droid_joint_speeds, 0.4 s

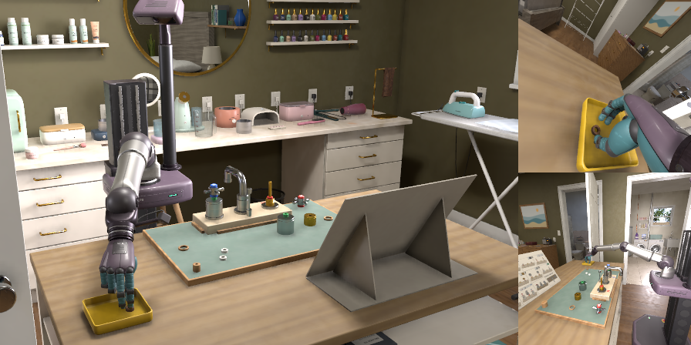R joints 17 73 -10 26 11 35 -2, 846 -263 31, 15 -5 -99, 93 -34 16, 27, tips 15 26 124, 23 68 125, 6 67 125, -10 40 66, -21 40 59. Torso joints 573. Base. Camera 2002 -533 674, -85 45 -28, 47 89 1

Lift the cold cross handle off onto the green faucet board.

[-0.07, -0.39, -0.05, 0.13, -0.05, 0.28, 0.09, 0.70, 0.000, -0.008, 0.000, 0.000, 0.008, 0.000, 0.000, 0.006, -0.001, 0.000, 0.000, 0.000, 0.001, -0.002, 0.002, 0.000, 0.000, 0.000, 0.000]
